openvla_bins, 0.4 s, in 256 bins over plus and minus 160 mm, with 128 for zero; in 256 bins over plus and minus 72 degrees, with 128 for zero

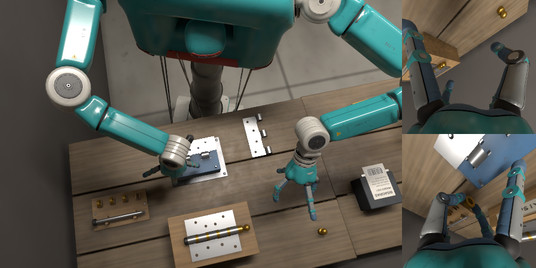R -94 118 981, -13 34 93, 21 93 -31, 19, tips 0 -16 123, 86 0 117, 0 16 122, -86 0 117. L 269 175 877, -3 82 57, 96 -14 24, 99, tips 0 56 123, 94 0 110, 0 -56 123, -94 0 110. Base. Camera 1943, 0 -32 -95

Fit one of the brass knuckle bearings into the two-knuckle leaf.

192 95 139 129 128 128 8 128 128 128 128 128 128 128 128 128 128 128 128 128 128 128 128 128 128 198 128 128 128 128 128 128 128 128 128 128 128 128 128 128 128
